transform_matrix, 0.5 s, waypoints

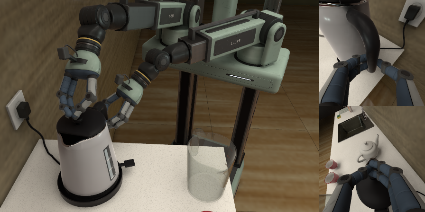R 780 -111 262, 74 21 -64, 11 -97 -20, 0, tips 0 -7 145, 12 2 146, -12 -1 143. L 637 -139 124, 76 -32 -56, -39 -92 0, 16, tips 0 18 144, 12 -15 146, -12 -15 146. Camera 1156 294 663, -72 -36 -59, -45 89 2
right matrix: 0.666 0.110 0.738 0.780 -0.076 -0.974 0.213 -0.111 0.742 -0.198 -0.641 0.262; gripper: 0.000; thumb: 0.000 -0.007 0.145; index: 0.012 0.002 0.146; middle: -0.012 -0.001 0.143
left matrix: 0.516 -0.387 0.764 0.637 -0.219 -0.922 -0.319 -0.139 0.828 -0.002 -0.561 0.124; gripper: 0.016; thumb: 0.000 0.018 0.144; index: 0.012 -0.015 0.146; middle: -0.012 -0.015 0.146

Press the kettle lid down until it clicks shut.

right matrix: 0.669 0.111 0.735 0.777 -0.068 -0.975 0.210 -0.111 0.740 -0.191 -0.645 0.284; gripper: 0.068; thumb: 0.000 -0.044 0.146; index: 0.012 0.041 0.147; middle: -0.012 0.047 0.147
left matrix: 0.516 -0.389 0.764 0.634 -0.219 -0.921 -0.322 -0.136 0.829 -0.001 -0.560 0.128; gripper: 0.025; thumb: 0.000 0.023 0.144; index: 0.012 -0.021 0.146; middle: -0.012 -0.021 0.146
